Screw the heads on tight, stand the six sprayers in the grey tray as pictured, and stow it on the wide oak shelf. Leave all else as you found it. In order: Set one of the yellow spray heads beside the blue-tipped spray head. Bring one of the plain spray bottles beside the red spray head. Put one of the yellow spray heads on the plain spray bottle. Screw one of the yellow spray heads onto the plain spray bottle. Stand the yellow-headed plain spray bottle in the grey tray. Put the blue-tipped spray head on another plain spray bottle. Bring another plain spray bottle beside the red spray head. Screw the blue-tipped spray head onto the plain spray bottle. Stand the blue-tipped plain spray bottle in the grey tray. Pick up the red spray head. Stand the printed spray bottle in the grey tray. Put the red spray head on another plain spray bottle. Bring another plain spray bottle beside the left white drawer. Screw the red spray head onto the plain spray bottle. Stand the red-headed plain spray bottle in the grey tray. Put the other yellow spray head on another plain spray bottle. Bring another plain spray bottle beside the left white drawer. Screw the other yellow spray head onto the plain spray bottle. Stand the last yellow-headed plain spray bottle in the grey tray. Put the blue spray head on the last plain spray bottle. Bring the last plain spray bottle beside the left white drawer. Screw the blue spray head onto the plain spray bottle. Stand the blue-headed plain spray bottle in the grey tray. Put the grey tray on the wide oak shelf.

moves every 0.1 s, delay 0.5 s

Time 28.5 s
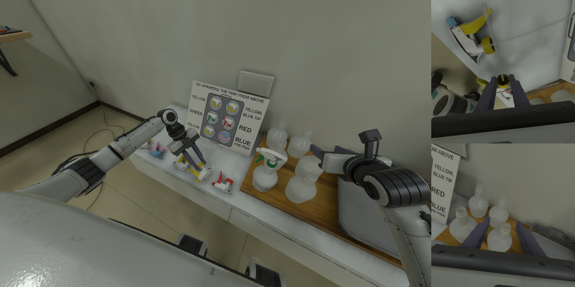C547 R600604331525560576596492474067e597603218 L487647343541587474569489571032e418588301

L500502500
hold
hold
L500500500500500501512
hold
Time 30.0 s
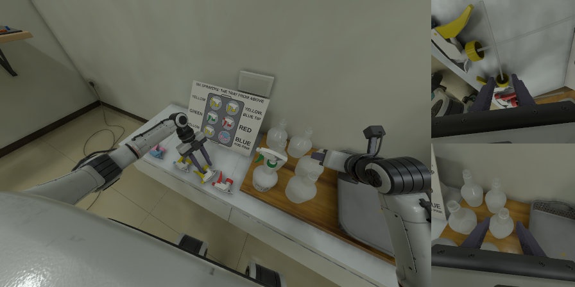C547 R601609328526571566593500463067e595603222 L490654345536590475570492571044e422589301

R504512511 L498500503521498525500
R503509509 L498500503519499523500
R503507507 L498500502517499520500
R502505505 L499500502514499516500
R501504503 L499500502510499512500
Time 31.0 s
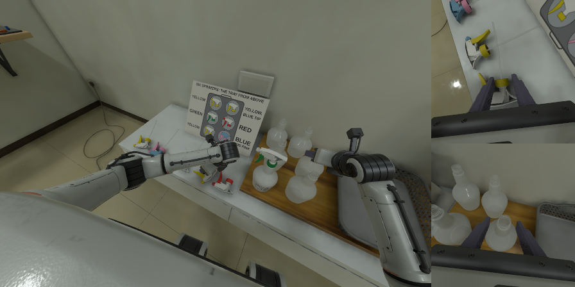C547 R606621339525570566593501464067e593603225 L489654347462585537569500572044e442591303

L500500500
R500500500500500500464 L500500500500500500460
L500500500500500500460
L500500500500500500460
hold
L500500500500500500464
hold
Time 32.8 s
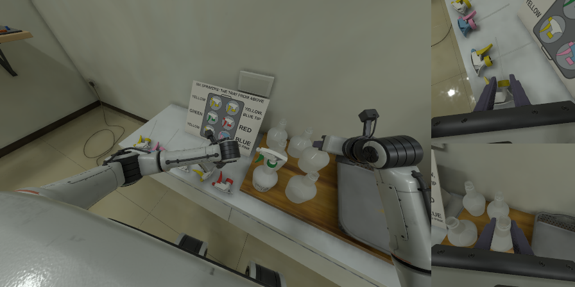C547 R601600341519570568596501473037e597597235 L485642350470584545572489568019e432587306

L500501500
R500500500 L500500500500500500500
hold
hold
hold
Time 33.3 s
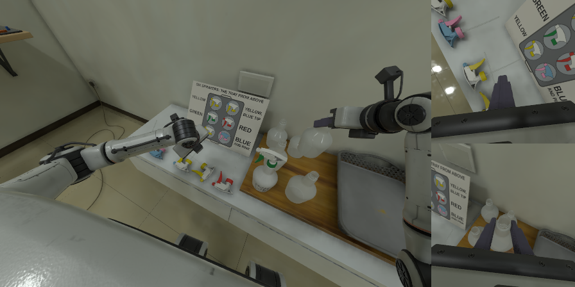C547 R594584344510571570599500486037e599590245 L480631357499587549572466561000e409580302

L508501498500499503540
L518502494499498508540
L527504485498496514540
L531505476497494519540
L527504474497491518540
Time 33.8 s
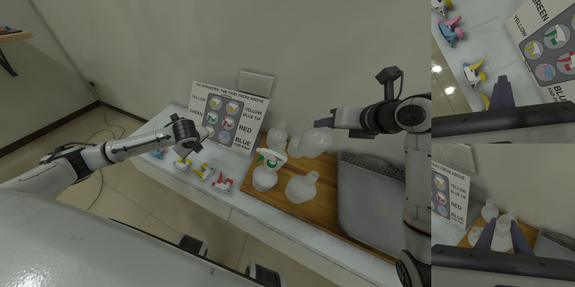C547 R594584344510571570599500486037e599590245 L480631357498587549572467561000e409580302

L520504476497490514523e553486514
L514506480497490511500e539470520
L507507486497491509500e531472516
L499514495497494504500e514484508
R500499500 L493519504498498501500e499492504
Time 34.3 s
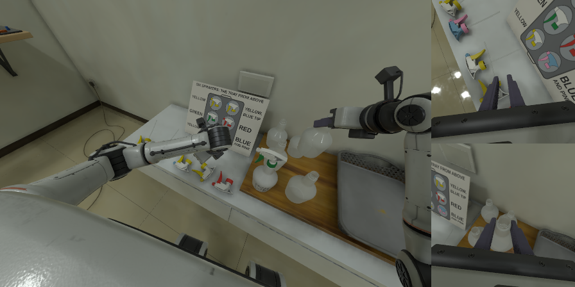C547 R594584344510571570599500485037e598590245 L493633348472585545572488569040e438585308

L491517507e494497502
L494512505e494500501
L497506502
L499502501
hold
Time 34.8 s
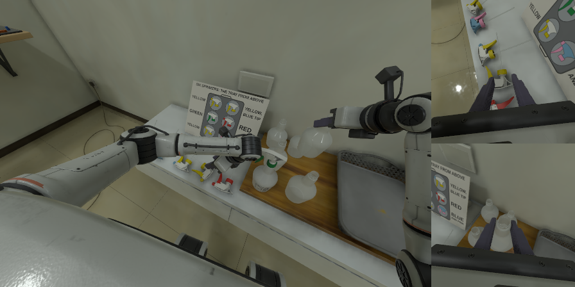C547 R594584344510570570599500486037e599590245 L495639342455581536563500578044e451574314

hold
L497505502
L494512504
L491518507500501500500
L490520508
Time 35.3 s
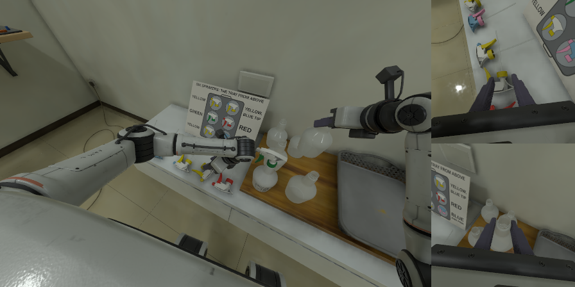C547 R594583344510571570599500486037e599590245 L493642344455582536563500577044e450574314

L490518508
L492515506
L495510505
L497506503
L498503501
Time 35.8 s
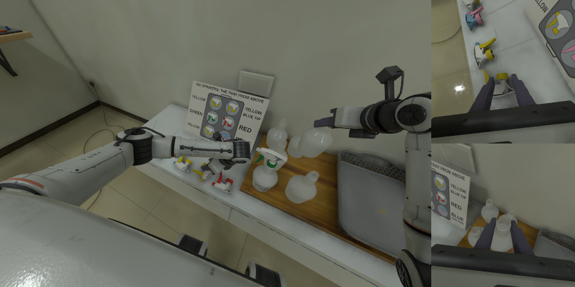C547 R594583344510571570599500486037e599590245 L490649347455582537564500577044e447576313

hold
hold
hold
L500500500500500500460
L500500500500500500460
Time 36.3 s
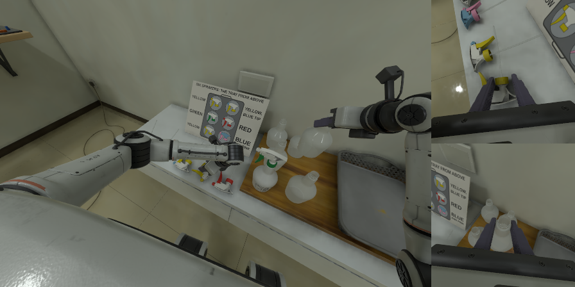C547 R594583344510571570599500486037e599590245 L487654349456582537564500577044e446578313

L500500500500500500460
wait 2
L500500500500500500490
R498498501 L500494500500500500490
R496493503500499500500 L500485500500500500490
R490485507500498500500 L498479502501501497500
R481477512500497500500 L494479505503502493500e474488506
R469473517500496500500 L487480510503504486500e451484504
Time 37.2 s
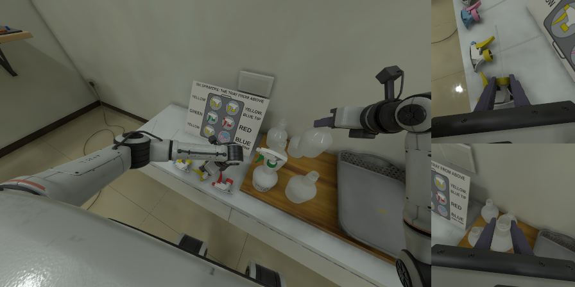C547 R594583344510571570599500486037e599590245 L487654349456582537564500577032e446578313

R457473520500496500500 L479479515501506476500e424481495
R448481519 L473474518498505470500e410475483
R444495515 L471468519494503469500e415469474
R443509511501501500500 L477460521491499469500
R443519507500502500500 L487452522491493468500
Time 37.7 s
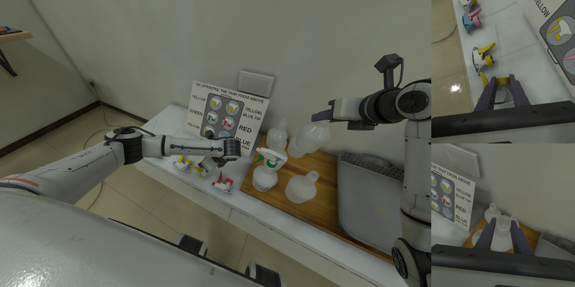C547 R587576348507571571599501489037e595583255 L485646350464584540566493575032e433573315

R445526505500502500500 L496448520490490469500
R447530504 L505449515488491470500
R449534503500498500500 L514449509486494470500
R451538502500495500500 L520449503483497471500
R455542501500493501500 L524449497480501472500
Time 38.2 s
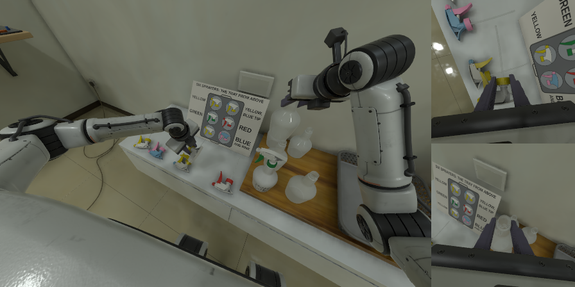C547 R558573357507570571600500490037e579581267 L472628361516593533555464576032e393558303

R458545500500491501500 L526449492478505474500
R461545499500490500500 L525452490478508477500e522504518
R465543498500490500500 L523457489480509481500e525502520
R471538498500491500500 L519466490483507486500
R476534498500493501500 L514476493488505491500
